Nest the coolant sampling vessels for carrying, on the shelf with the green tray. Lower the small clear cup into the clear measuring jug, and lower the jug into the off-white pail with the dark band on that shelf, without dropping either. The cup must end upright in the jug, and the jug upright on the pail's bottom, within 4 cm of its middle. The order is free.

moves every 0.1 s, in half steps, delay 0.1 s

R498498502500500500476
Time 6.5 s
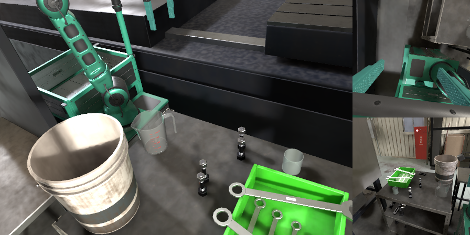C539 R469602537500600500444500417128e373552502

R506502490
R521510473
R539518449500498500500
R554524429
R562530418500498500500
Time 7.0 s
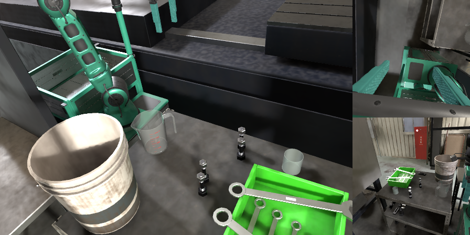C539 R475605529500600500445500417104e374552504

R564530416
R564530418498496498500
R564530416498496498500
R564530416
R564530416498498498500
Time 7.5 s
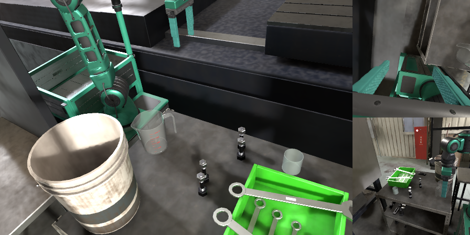C539 R492613507499600500447500415104e385550509

R564530418498496498500
R564532416
R564532416500498500500
R564530418
R564532418498496498500
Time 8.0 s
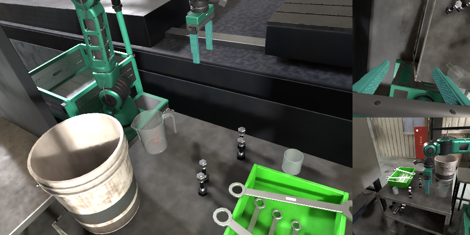C539 R509622484499600501449500414104e404550508

R564532418
R562534418498498498500
R564536416500498498500
R562534418500496498500
R564536416
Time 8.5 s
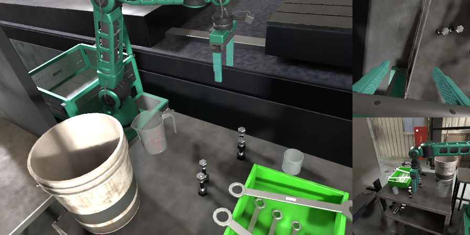C539 R527631462500600501452500413104e425553500

R562534420498498500500
R564536416498498500500
R562538422498496498500
R562540418
R560540422500498498500
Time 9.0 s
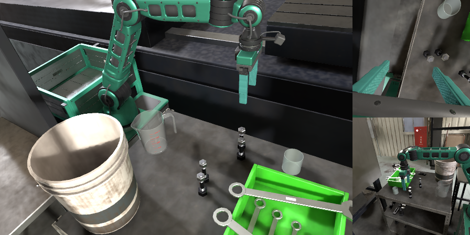C539 R544641440500600500454500411104e447563487

R562544418500498500500
R560544422498496500500
R560546422498496498500
R558550421
R556554425500498498500
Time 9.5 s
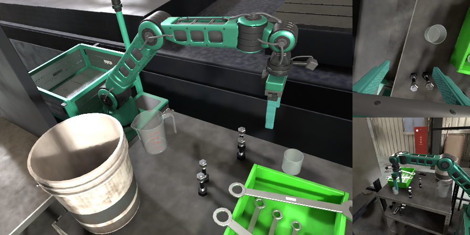C539 R560653419499600500456500410104e466581471

R554558431498496498500
R544558439496498496500
R531548455496500494500
R521540467496500494500
R508520484
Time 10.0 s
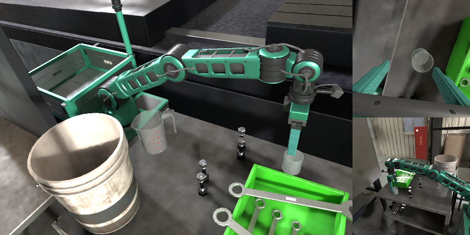C539 R573667403502600499458500409104e481606457

R500510498
R494500506498500498500
hold
R492498506
hold
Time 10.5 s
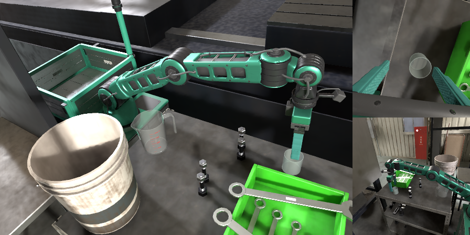C539 R575669401503600498458499409104e482609456

hold
R486506496
R477516479500500500500
R475530473502500502500
R479542479
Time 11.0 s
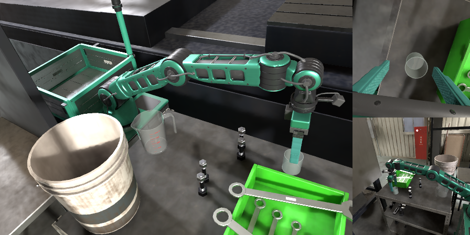C539 R573671398503600498458499409104e482609455

R484548492502500504500
R488536500
R494530504
R492510506
R494502506
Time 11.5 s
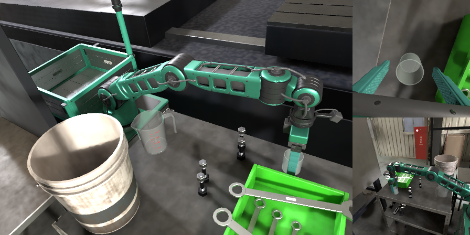C539 R571680395501600499458500409104e482612452

hold
hold
hold
hold
R492496506
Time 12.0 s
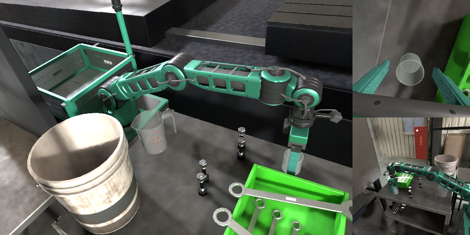C539 R571681395501600499458500409104e482612452

hold
hold
hold
R494498504500500500460
R494498504500500500460
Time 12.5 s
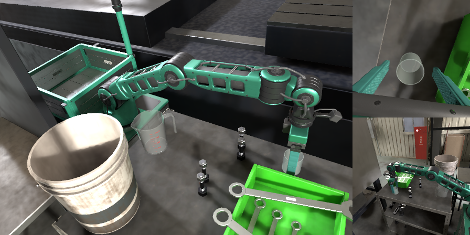C539 R571680395501600499458500409104e482611452

R492500504500500500460
hold
R492500506500500500460
R494500506500500500484
hold
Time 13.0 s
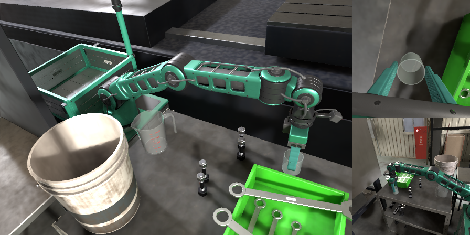C539 R571680395501600500458500409064e482612452

hold
R492494504
R488474506
R478450507
R458428509
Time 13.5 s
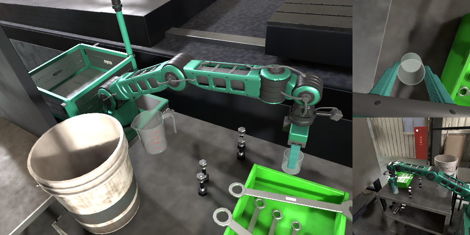C539 R571677395501600500458500409059e482612452

R436418510500498500500
R422420512500496500500
R414430514500496500500
R408436518500496500500
R403442523500496500500
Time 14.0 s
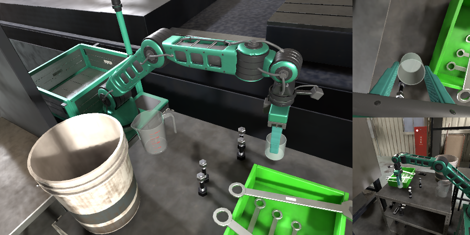C539 R553658398501600500460500408059e468590457

R401450525500496500500
R397454527
R397460529500496500500
R397464531500496502500
R397468533500496502500
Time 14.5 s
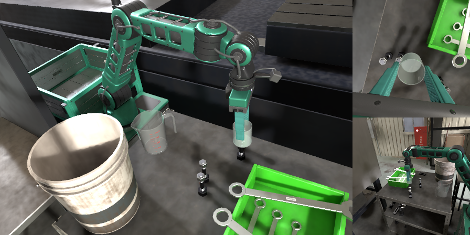C539 R527647404502600499463500407059e447568470

R397472535500496502500
R393474537500496502500
R397476539500496502500
R399480541500496502500
R397482543500496500500
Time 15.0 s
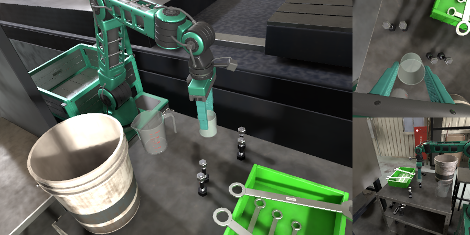C539 R501641413502600499467500406059e427556486

R397486543500496500500
R397488545500496502500
R399492547500496502500
R401494549500496502500
R399496553
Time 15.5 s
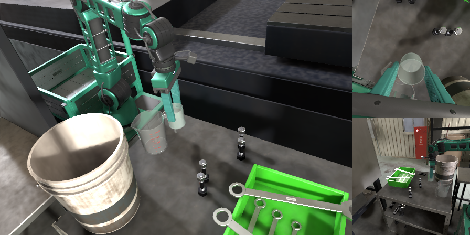C539 R474638424502600499470500405059e405550501

R401498553500496502500
R409498550
R421500544502498502500
R439500534e478502507
R459500523
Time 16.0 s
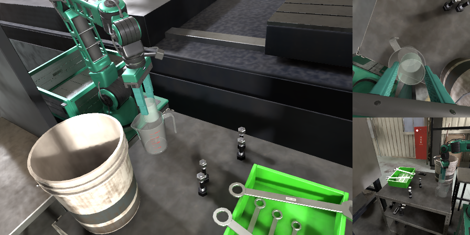C539 R451639436502600499472500404059e381551514

R480500511
R492498504
hold
hold
R502520504
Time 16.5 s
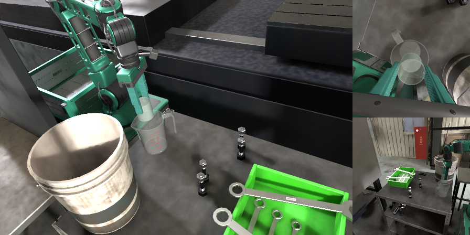C539 R448639438501600500473500404059e377552516

R504548506
R504576506
R502590504
R500602504
R498600504
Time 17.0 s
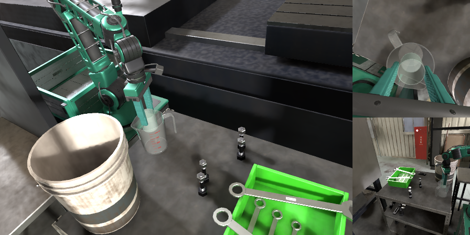C539 R449656439501600500472500404059e380551513

R498588502
R498576502
R496556502
R498538502
R498520500
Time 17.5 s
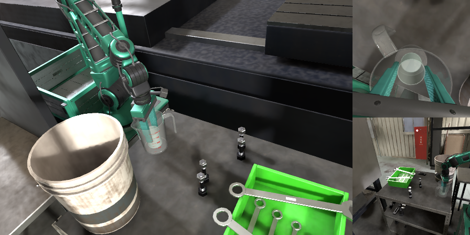C539 R449677439501600500472500404059e389550508

R498510502
R498502502
hold
hold
R498498502
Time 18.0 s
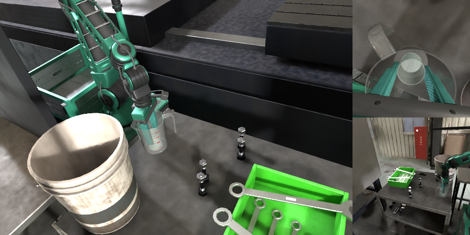C539 R449679439501600500473500404059e391550507

hold
hold
hold
hold
hold
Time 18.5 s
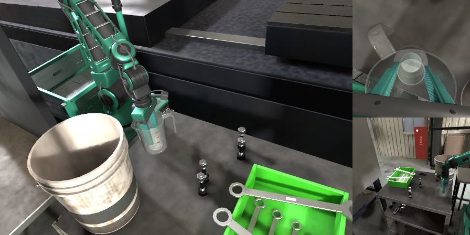C539 R449679439501600500473500404059e391550507

hold
hold
R498498502500500500510
R498498502500500500506
hold
